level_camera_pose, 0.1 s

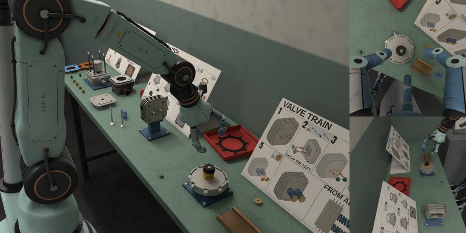R 99 555 835, 37 91 18, 59 -8 -80, 70, tips 0 -43 146, 37 21 146, -37 22 147. Base. Camera 769, 0 50 87, 100 -1 0
R525639459537591518559492420070t500500500i500500500m500500500 B500500500

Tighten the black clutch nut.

done
